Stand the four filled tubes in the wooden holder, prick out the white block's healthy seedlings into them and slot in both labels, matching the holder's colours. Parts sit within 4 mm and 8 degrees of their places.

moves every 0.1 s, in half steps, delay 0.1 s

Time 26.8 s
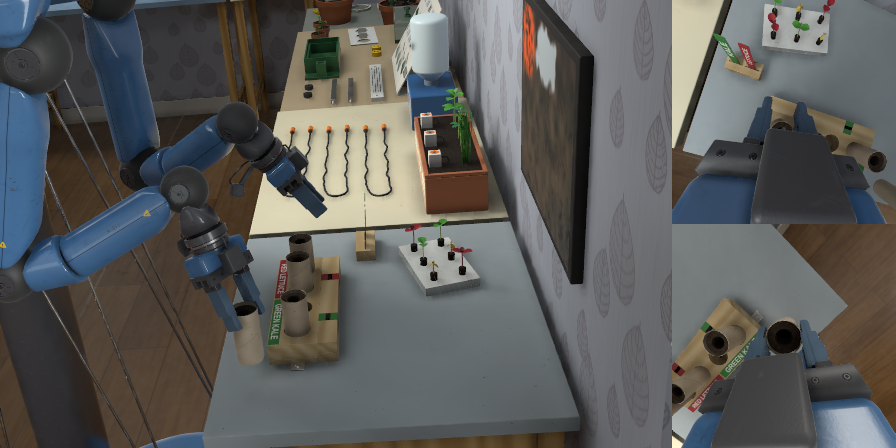C527 R448688546533591476442500419044e355662552 L481679625556582509516500401028e388667662

R497488592500464500500 L594514537500472502500
R515492590502464500500 L594524537500470502500
R533494588502464500500 L592530537500470502500
R549496584500464500500 L588538537500470502500
R563500578500466500500 L586542535498472502500
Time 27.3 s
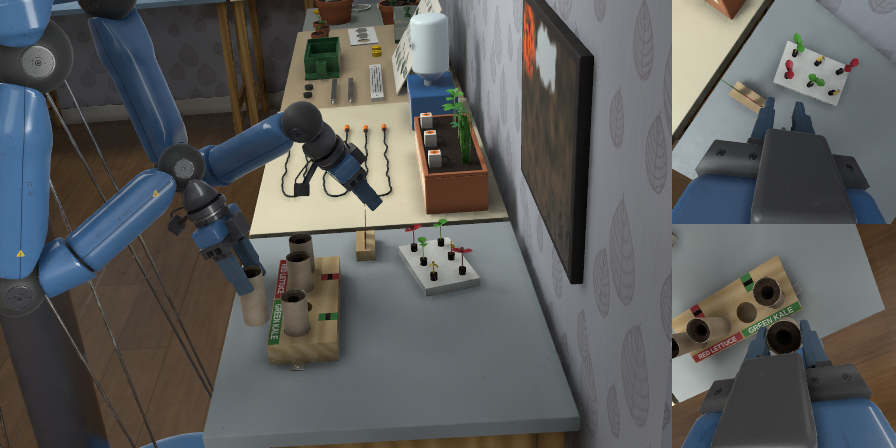C527 R451686570540591489472500404044e361663542 L506684635549584524543501410027e407664653

R568504566502468500500 L578544531498476502500
R568508554502472500500 L568546526498478502500
R550510534500480500500 L546538518500484500500
R528512516500488500500 L524526508500492498500
R510506506 L506514502
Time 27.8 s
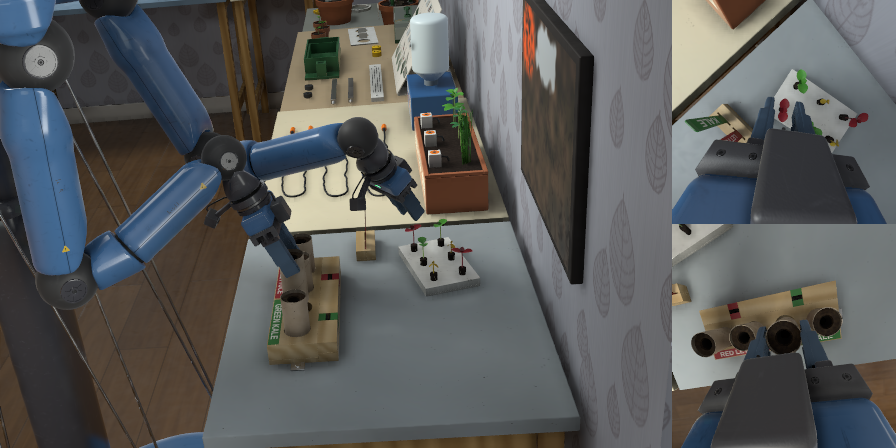C527 R468688585541591499497500400044e378667551 L524695643542585532560501420027e424658649

hold
R498498500
R500500500
L502502500
R500508500 L502510498
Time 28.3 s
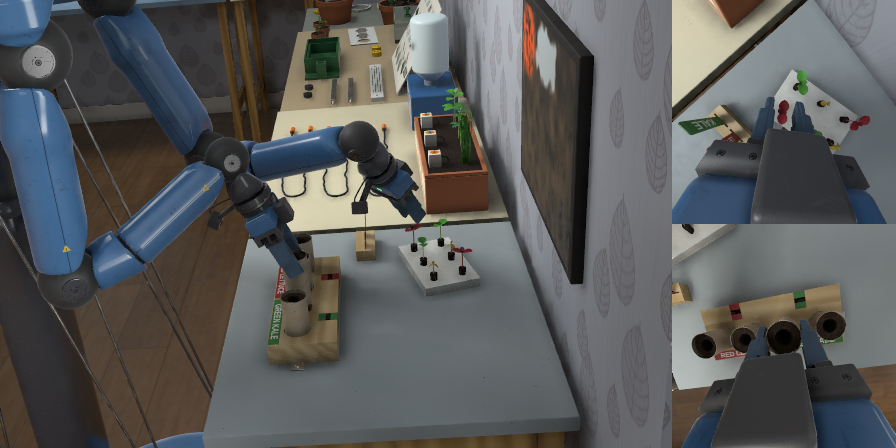C527 R468688585541591499498500400044e379667551 L524696643543585532560500420027e425658649

R498518500500500502500 L502516496498498502500
R498526500 L500524496
R498530500 L500528498
R498532500 L500530500
R500528500 L500526500
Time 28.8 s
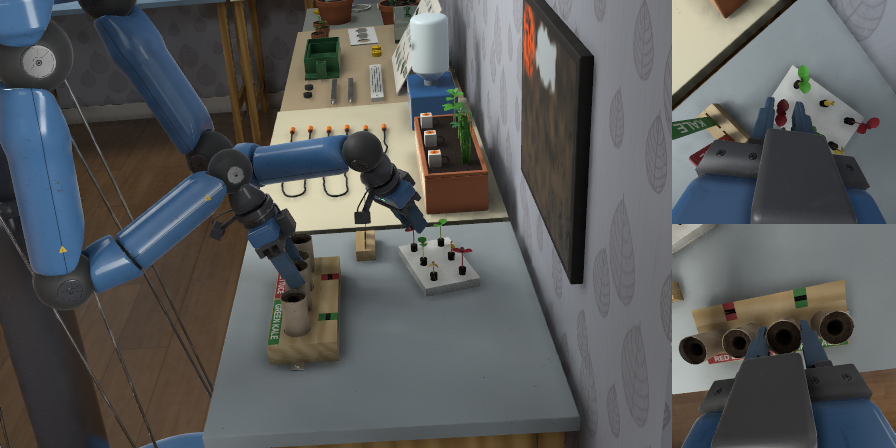C527 R468695585540592499498500400044e378667551 L525702642541585532561500421027e425658649

R500518500 L500518500
R500510500 L500512500
hold
hold
R500500500500500500507 L498498500500500500486
hold
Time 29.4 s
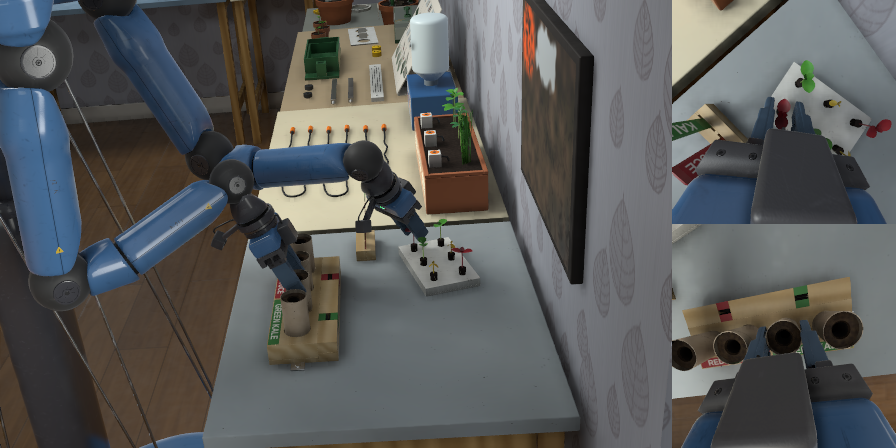C527 R468699585540592499498500400044e376666550 L525706642542585532561500421027e425658649

L500500500
hold
hold
hold
R498498500 L500498500
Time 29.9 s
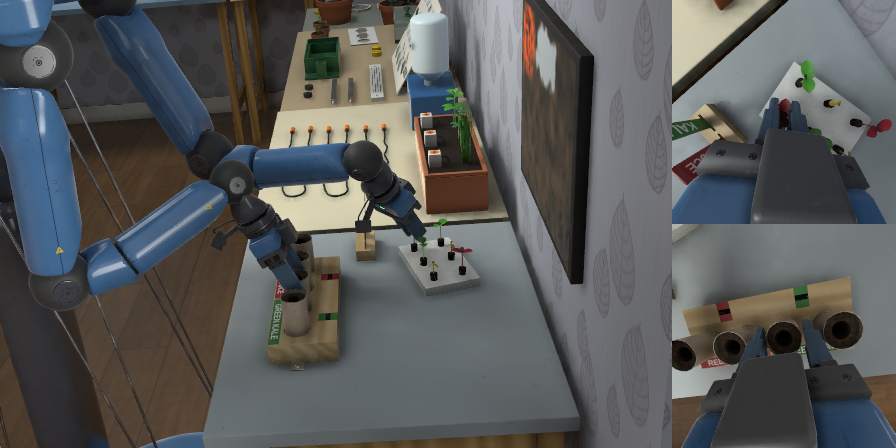C527 R468699585540592499498500400051e376666550 L525706642541585532561500421016e425658649

R498486500 L500486500500500500497
R500472500 L500472500
R508450500500498498500 L498456498
R516432498500494496476 L492446494500502500500
R536430494500492494500 L474444482500512500500
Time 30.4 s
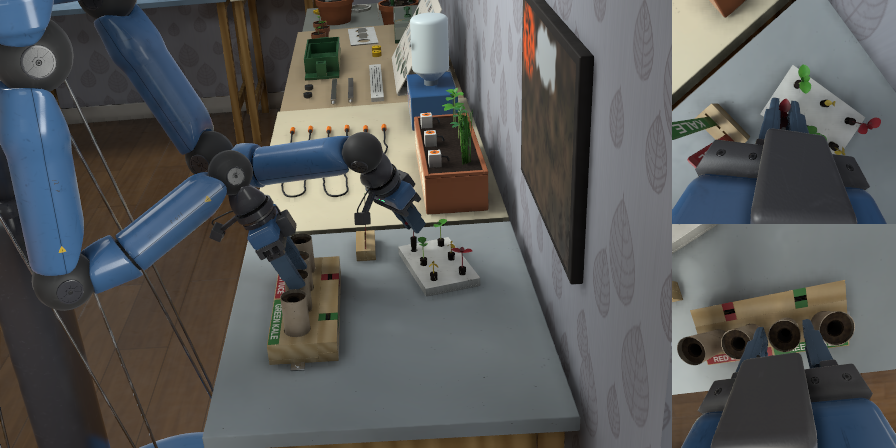C527 R469692585541591500499500400051e378667551 L525700642542585532561500421015e425658649

R558438490500490492500 L454448468502524500500
R578452485500490490500 L440454456502530500500
R592464483500488488500 L432460450500534500500
R598476481500486488500 L430468448500536500500
R600484481500488488500 L432474448500536500500
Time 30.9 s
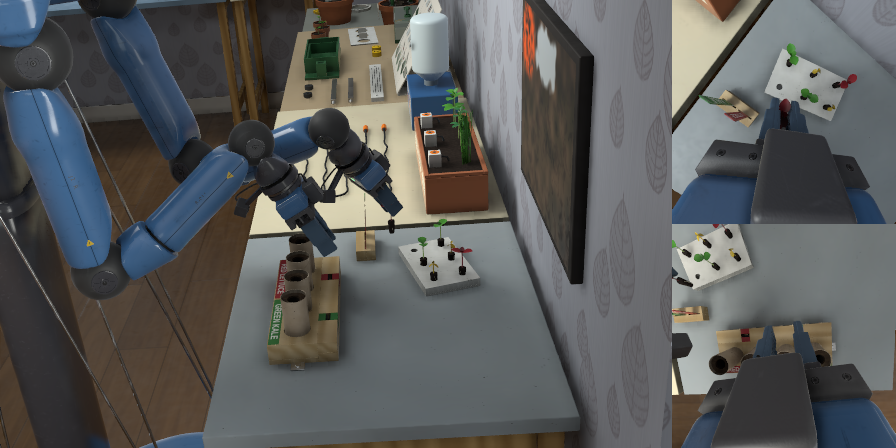C527 R486677582548588504508500400027e393667557 L512687633548585522542500409015e414662650

R596490483502490490500 L432478450500536500500
R586494485502490492500 L432478450500536500500
R562498490500492494500 L432480448500536500500
R538498494500496494500 L430482446500536500500
R516500498 L426484446500534500500
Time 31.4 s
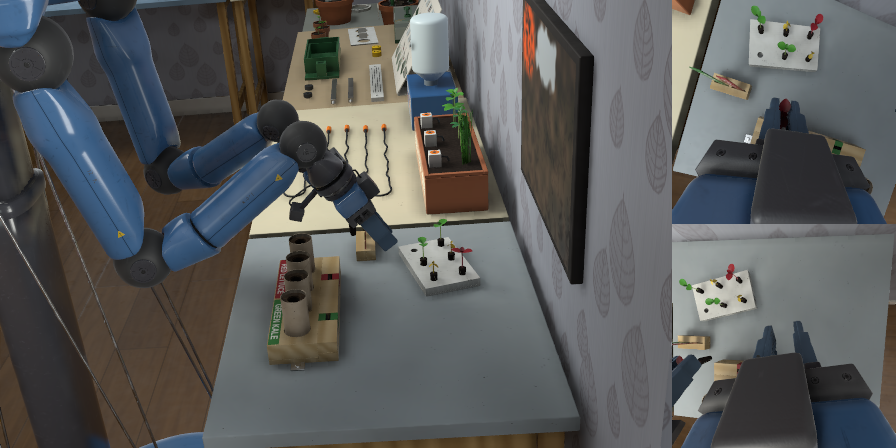C527 R510675578554584510519500402027e409664559 L493680619553585505509500400015e401666654

R504500500 L424486447500534500500
L426490446500534502500
L430494450500530502500
L450502464498520500500
L472510480498512500500
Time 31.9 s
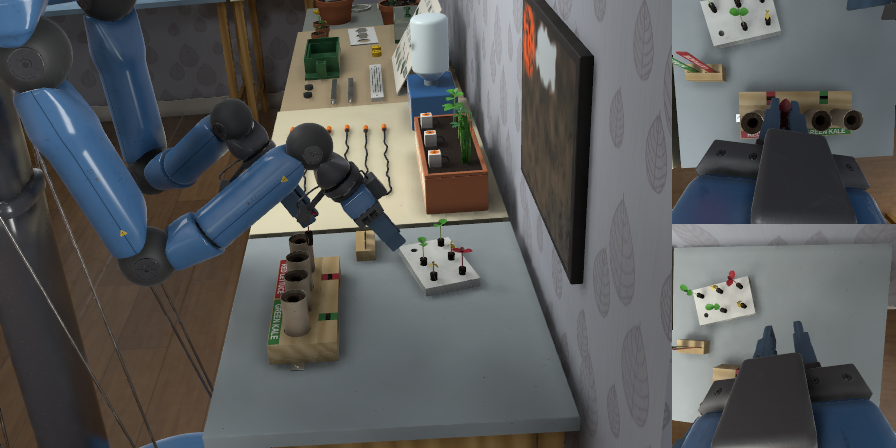C527 R512675577555583511519500402027e410663559 L473676605552585489478501402015e392667658

L488508490
hold
hold
hold
L500508502
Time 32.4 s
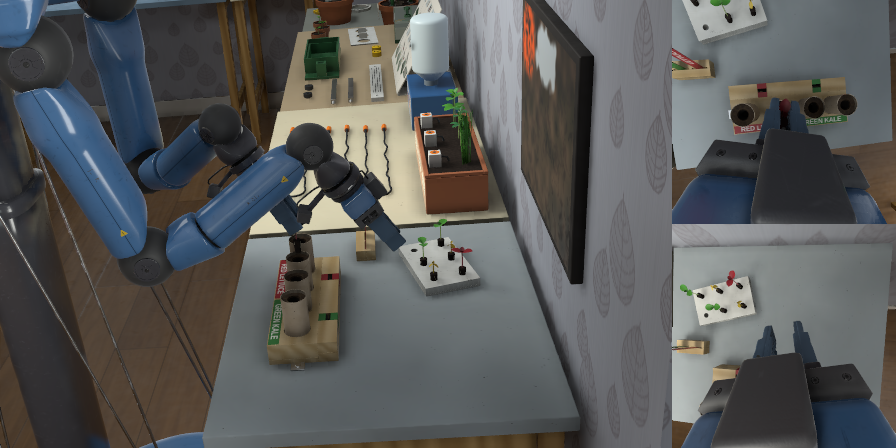C527 R512675577555583511519500402027e410663559 L469678602551584485473500404015e390667660

L498518502500500502500
L498528502
L500532500
L500532500
L500526500
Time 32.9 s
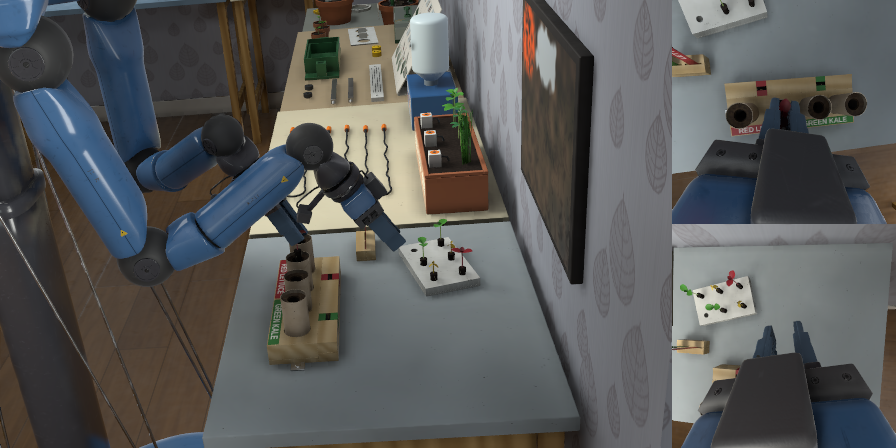C527 R512675577555583511519500402027e410663559 L469684602551585485473500404015e388667662

L500518500
L498510500500500500510
L498504500
hold
L500500500
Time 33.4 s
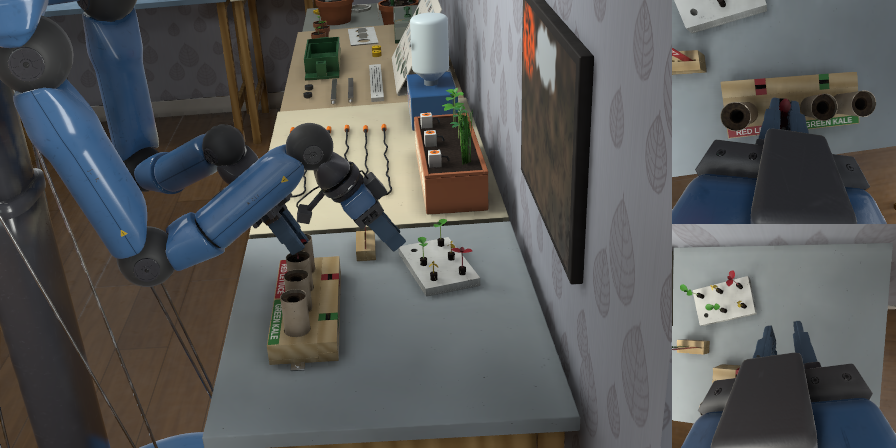C527 R512675577555583511519500402027e410663559 L469688602551585485473500404015e386667663

hold
hold
R500500502 L500496500
R504502512500498500500 L500484500
R510508528500496500500 L500470500
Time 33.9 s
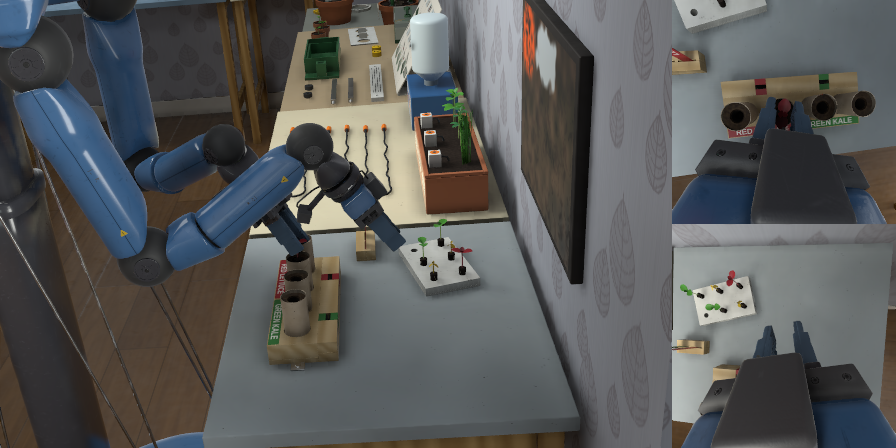C527 R512675578555583511519500402027e410663559 L469688602551585485473500404025e386667663

R520516554498488500500 L502458504
R529524578498480498500 L502454512500500500503
R535526592498474496500 L504458538
R535528600498468496500 L508464568502500502500
R535528602498466496500 L511472592502500504500
